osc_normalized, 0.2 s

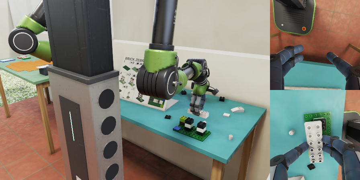R 387 -180 116, -5 0 -100, -100 -2 5, 25, tips 0 -21 144, 12 21 146, -12 21 146. L 131 270 137, -1 0 -100, -8 100 0, 50, tips 0 34 145, 12 -33 146, -12 -33 146. Base. Camera -503 -606 581, 68 64 -35, 68 -73 -2

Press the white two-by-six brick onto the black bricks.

[-0.063, -0.004, -0.056, -0.003, 0.012, 0.007, 0.84, 0.000, -0.001, 0.008, 0.000, 0.000, 0.000, 0.000, 0.000, 0.000, 0.000, 0.000, 0.000, 0.000, 0.000, 0.000, 0.21, 0.000, 0.000, 0.000, 0.000, 0.000, 0.000, 0.000, 0.000, 0.000, 0.000, 0.000, 0.000]
